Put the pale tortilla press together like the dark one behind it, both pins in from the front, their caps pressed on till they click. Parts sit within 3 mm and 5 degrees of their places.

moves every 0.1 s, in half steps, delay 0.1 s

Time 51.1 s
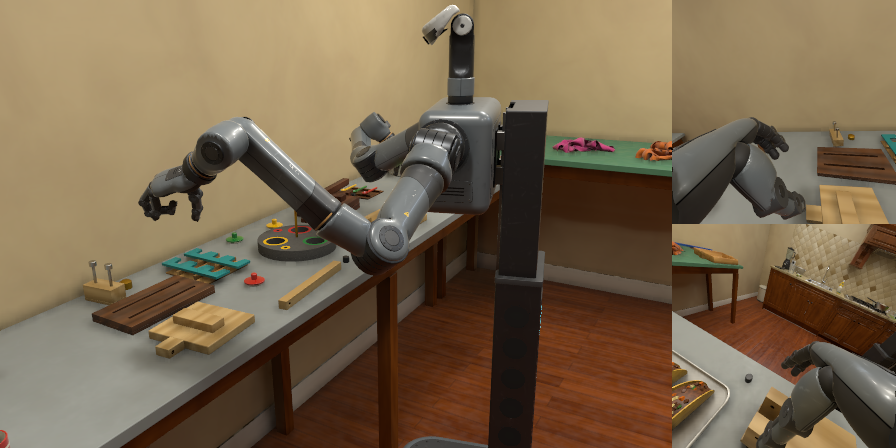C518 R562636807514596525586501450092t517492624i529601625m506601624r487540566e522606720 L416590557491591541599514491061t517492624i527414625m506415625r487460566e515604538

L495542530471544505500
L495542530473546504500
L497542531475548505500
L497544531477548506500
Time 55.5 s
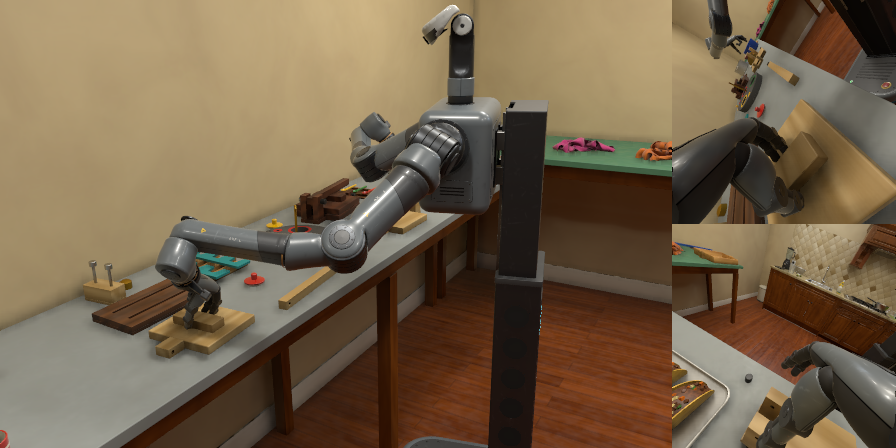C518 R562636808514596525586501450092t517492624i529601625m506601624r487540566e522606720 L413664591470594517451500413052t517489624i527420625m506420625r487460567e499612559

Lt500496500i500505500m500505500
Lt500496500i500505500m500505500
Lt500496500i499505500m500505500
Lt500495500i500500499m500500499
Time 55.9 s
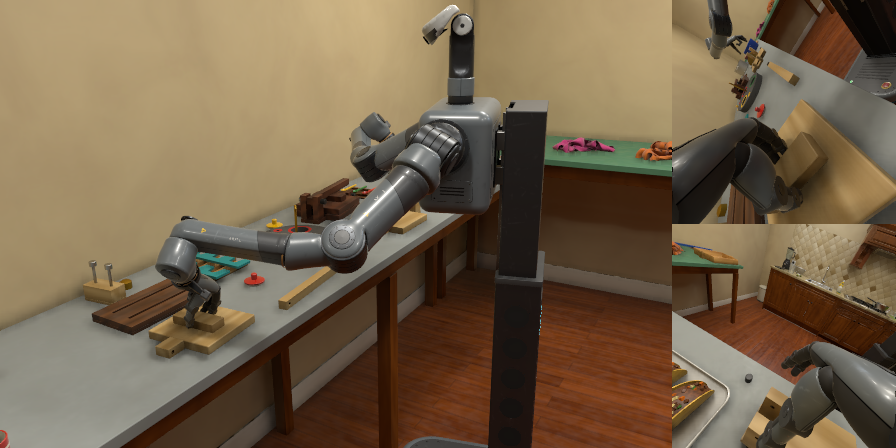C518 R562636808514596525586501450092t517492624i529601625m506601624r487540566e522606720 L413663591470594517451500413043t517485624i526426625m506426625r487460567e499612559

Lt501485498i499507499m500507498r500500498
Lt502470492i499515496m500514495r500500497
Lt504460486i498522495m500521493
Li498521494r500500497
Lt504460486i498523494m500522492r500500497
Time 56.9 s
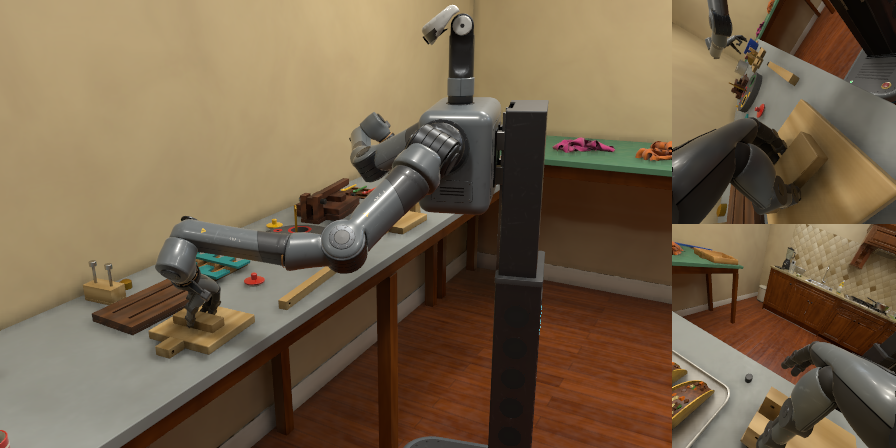C518 R562636808514596525586501450092t517492624i529601625m506601624r487540566e522606720 L413664591470594517451500413039t517482624i526427625m506427624r487460560e499612559

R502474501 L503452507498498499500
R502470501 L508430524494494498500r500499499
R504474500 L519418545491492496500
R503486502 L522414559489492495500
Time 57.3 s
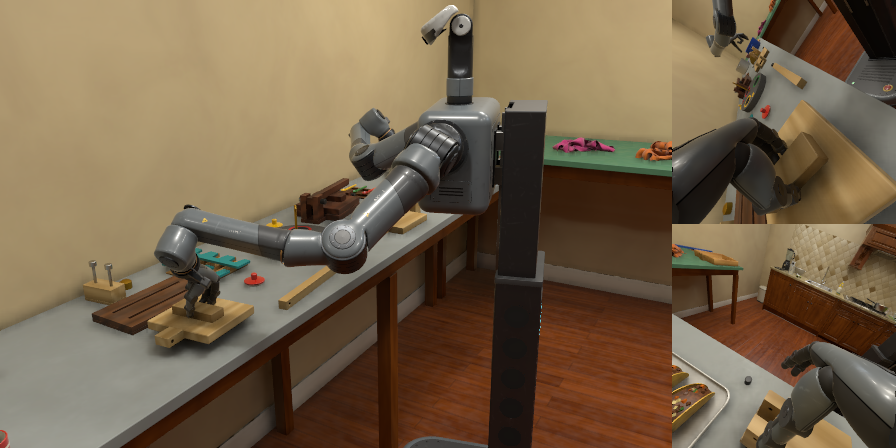C518 R561631807514596526586501450092t517492624i529601625m506601624r487540566e522605721 L413656593471595514453499412039t517482624i526427625m506427624r487459558e500611557

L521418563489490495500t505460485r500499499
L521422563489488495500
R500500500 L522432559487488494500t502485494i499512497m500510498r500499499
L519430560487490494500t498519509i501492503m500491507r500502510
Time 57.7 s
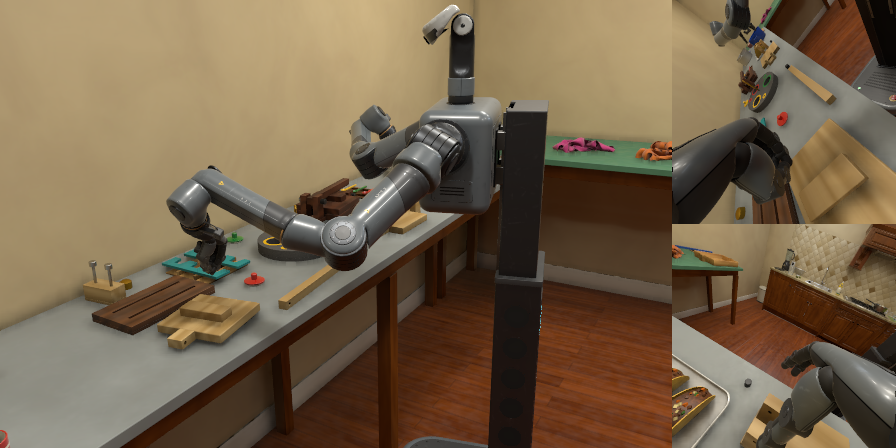C518 R562630808514596525586501450092t517492624i529601625m506601624r487540566e522604721 L418638605473596503460492409000t519451614i525443621m506446617r487458557e499609556

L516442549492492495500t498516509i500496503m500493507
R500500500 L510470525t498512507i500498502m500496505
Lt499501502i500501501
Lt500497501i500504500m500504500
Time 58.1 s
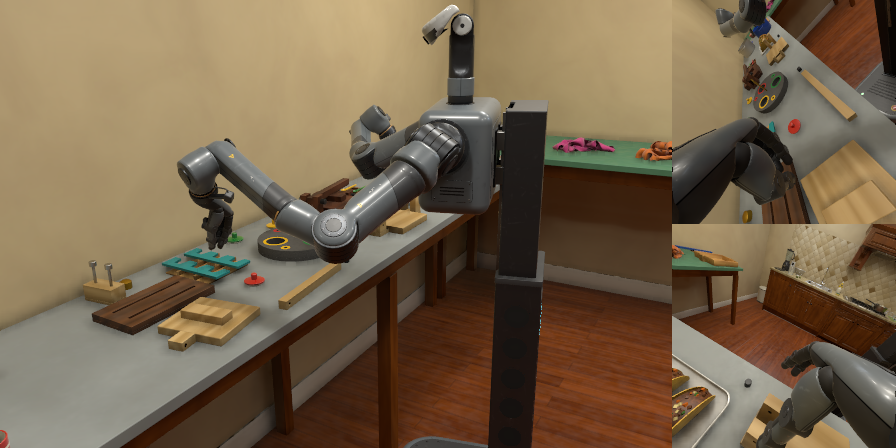C518 R562630808514596525586501450092t517492624i529601625m506601624r487540566e522604721 L421627615476597495465486407009t517465623i525438624m506441624r487460566e495606559

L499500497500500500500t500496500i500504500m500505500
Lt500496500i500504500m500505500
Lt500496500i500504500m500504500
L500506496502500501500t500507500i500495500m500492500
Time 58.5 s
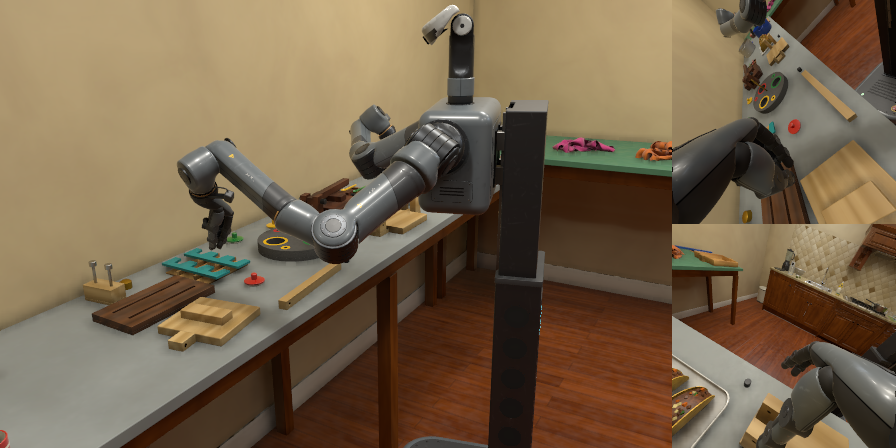C518 R562630807514596525586501450092t517492624i529601625m506601624r487540566e522604721 L421627615477597495465487407000t517461623i524443624m506446625r487460567e495606559

L497520482505502503500t500514500i501489500m500485500
L496536466509504504500t500519500i502483500m500481500
L495552452513506506500t500519500i502482500m500481500
L495560445515506507500t500519500i502482500m500482500
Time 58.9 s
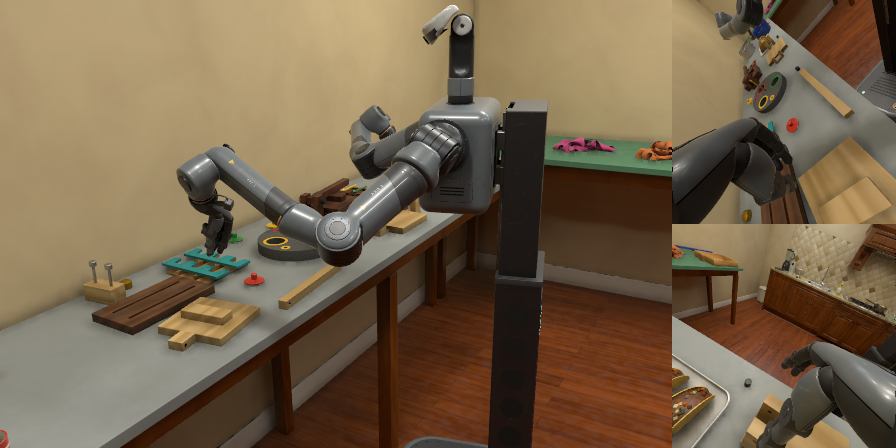C518 R562630808514596525586501450092t517492624i529601625m506601624r487540566e522604721 L421631611475597499464489407021t517472624i525434625m506434624r487460567e497608557

L492562445516506508500t500516500i501485500m500485500
L494556451515506507500
L496542462511504505500m500495500
L498526477505502503500
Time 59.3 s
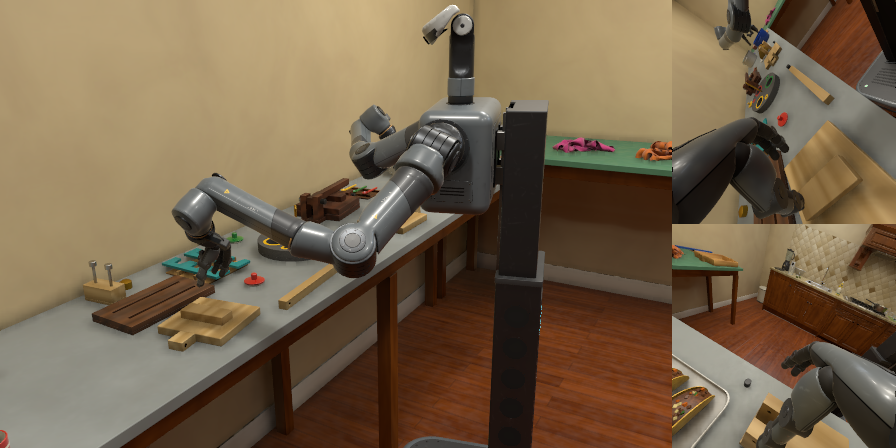C518 R562630807514596525586501450092t517492624i529601625m506601624r487540566e522604721 L419644600470595511460498409061t517492624i527414625m506415625r487460567e504613553

hold
L501502498500500500500
hold
hold
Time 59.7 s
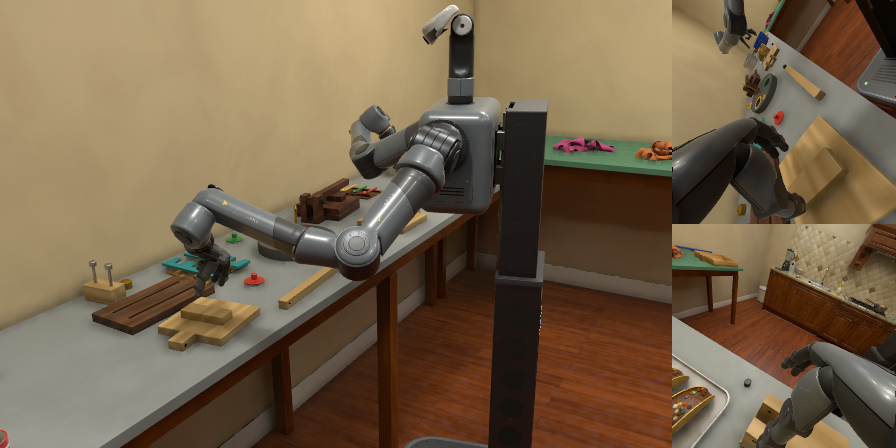C518 R562630808514596525586501450092t517492624i529601625m506601624r487540566e522604721 L419647597469594514459500409064t517493624i527413625m506413625r487460567e506613552

L496522502
L492546505
L488562507501502498500
L488562507
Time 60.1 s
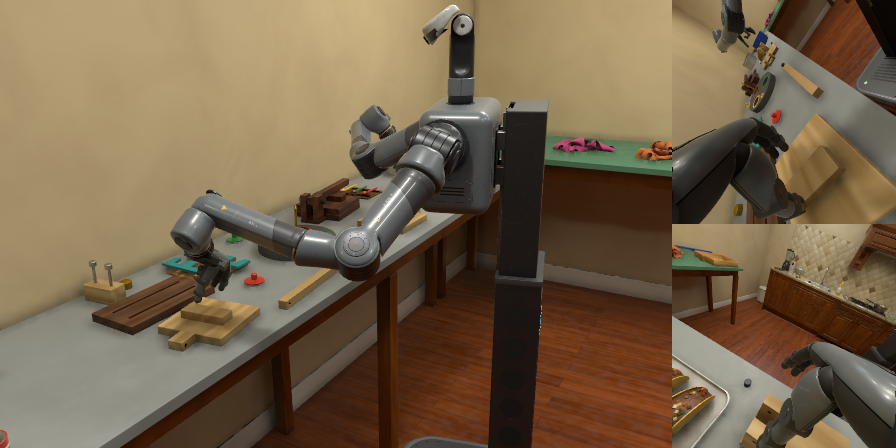C518 R562630808514596525586501450092t517492624i529601625m506601624r487540566e522604721 L418652598469594514459500409064t517493624i527413625m506413625r487460567e505615554

L492552505
L496536502
L499518502
hold
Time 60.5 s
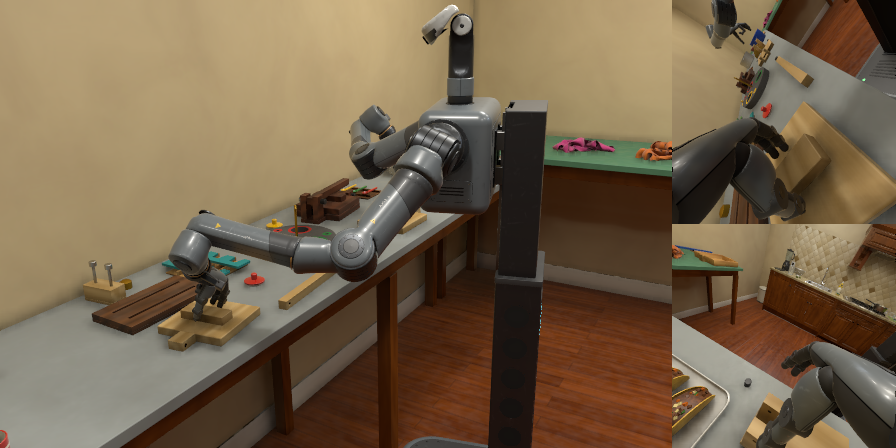C518 R562630808514596525586501450092t517492624i529601625m506601624r487540566e522604721 L416663599470594515458501409064t517493624i527413625m506413625r487460567e504616558

hold
L499500497500498500500
L498500496t500496500i500503500m500503500
Lt500494500i499505500m500505500
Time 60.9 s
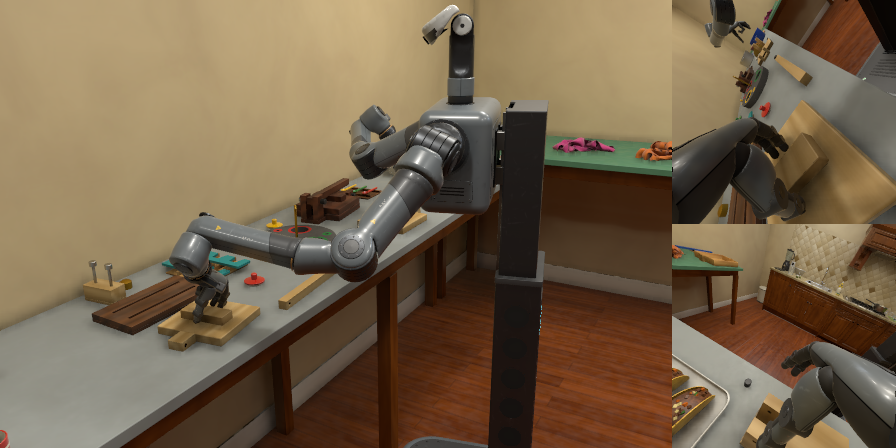C518 R562630808514596525586501450092t517492624i529601625m506601624r487540566e522604721 L416664599470594515459501409064t517493624i527413625m506413625r487460567e504617558

L500500500499500502500i499505500m500505500
L500500500t500495500i500505500m500505500
Lt500496500i500505500m500505500
Lt500496500i500505500m500505500
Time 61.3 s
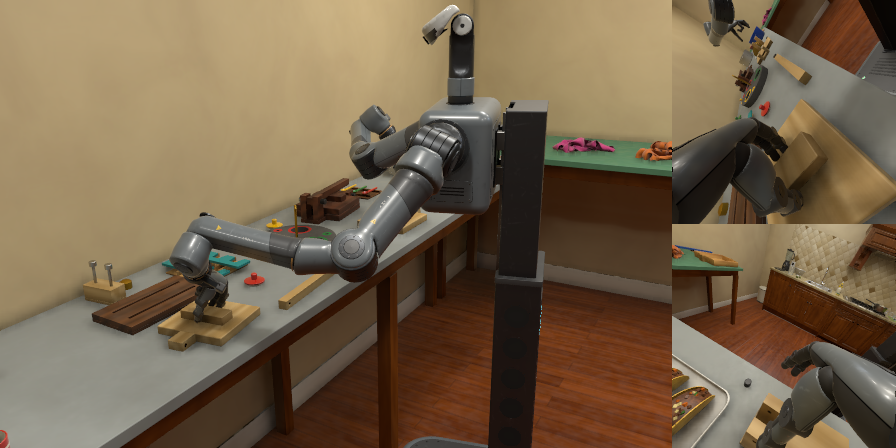C518 R562630808514596525586501450092t517492624i529601625m506601624r487540566e522604721 L416664599469594514459500409052t517487624i527419625m506419625r487460567e504617558

Lt500496500i500505500m500505500
Lt500496500i500505500m500505500
Lt500496500i500505500m500505500
Lt500500499i500501500m500501500
Lt501482497i499508499m500508498r500500498
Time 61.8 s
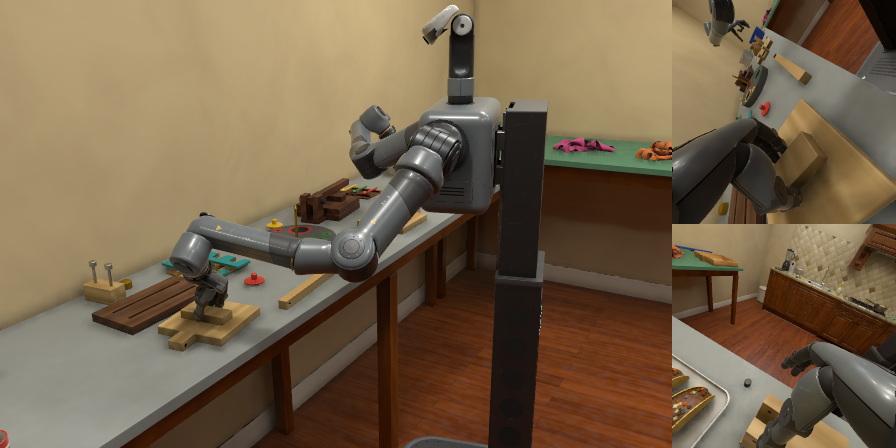C518 R562630808514596525586501450092t517492624i529601625m506601624r487540566e522604721 L416664599469594514459500409042t517484624i526425625m506425625r487460567e504617558

Lt503464489i499517496m500516494r500500497
Lt505453481i498524493m500522491
Lt505454482m500522491r500500497
Lt506453481i498526492m500524491r500500497
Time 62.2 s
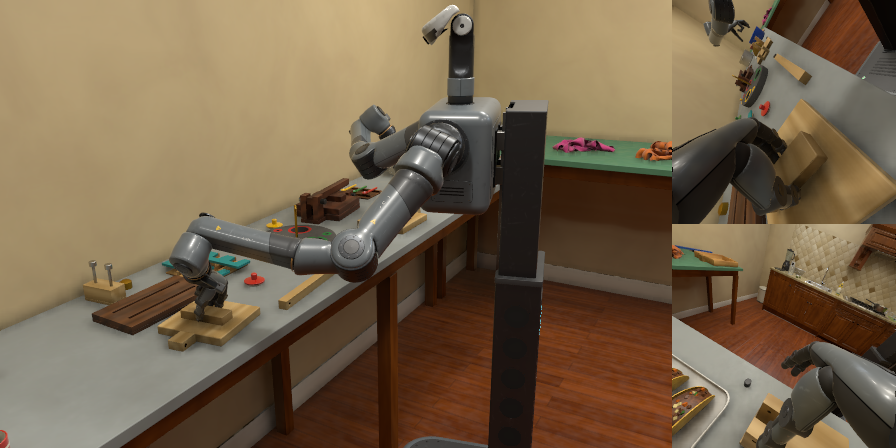C518 R562630807514596525586501450092t517492624i529601625m506601624r487540566e522604721 L416664598469594514459500409039t516481623i526426625m506426624r487460564e504617558

Lr500500497
Lr500500497
hold
Lt506453480r500499497
L500496500
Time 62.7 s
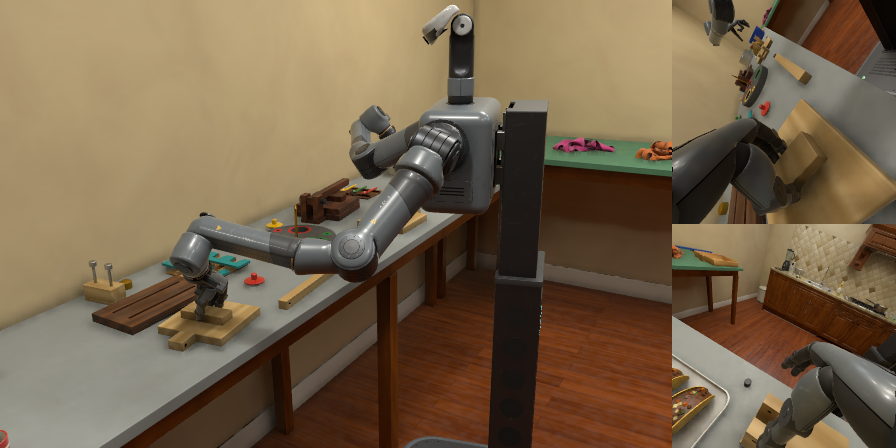C518 R562630808514596525586501450092t517492624i529601625m506601624r487540566e522604721 L416664599469594514459500409038t516481623i526426625m506426624r487460560e504617558

L500488500
L500476500r500499499
L502462501
L502464501
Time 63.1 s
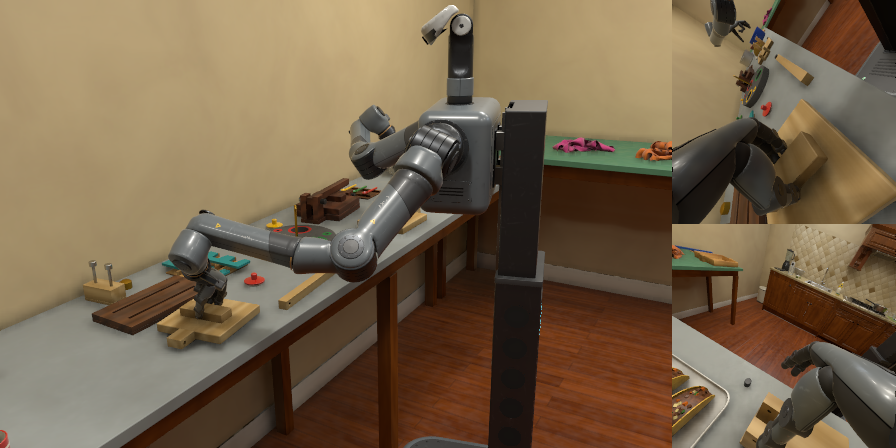C518 R561630807514596525586501450092t517492624i529601625m506601624r487540566e522604721 L416661599469594514459500409038t516481623i526426625m506426625r487459558e504616557

L503474499r500499499
hold
hold
hold
